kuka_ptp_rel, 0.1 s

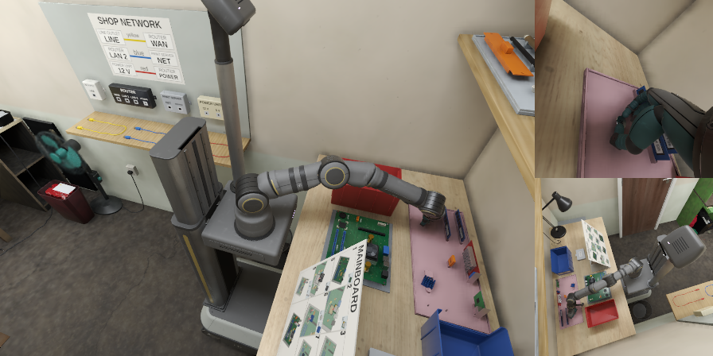R joints -24 66 -27 48 62 49 -66, 655 210 10, 0 0 -100, 64 76 0, 8, tips 14 25 90, 15 53 92, 5 37 58. Torso joints 534. Base. Camera 313 -545 839, -25 68 -69, 95 32 -3

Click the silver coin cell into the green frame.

PTP_REL {A1 -0.57, A2 -2.93, A3 0.03, A4 4.57, A5 2.78, A6 -1.33, A7 -5.11}
GRIP(0.0)
SET_thumb({thumb_x 0.9, thumb_y 1.7, thumb_z -0.8})
SET_index({index_x 1.0, index_y -1.0, index_z -0.9})
SET_middle({middle_x 0.0, middle_y 0.0, middle_z -1.5})
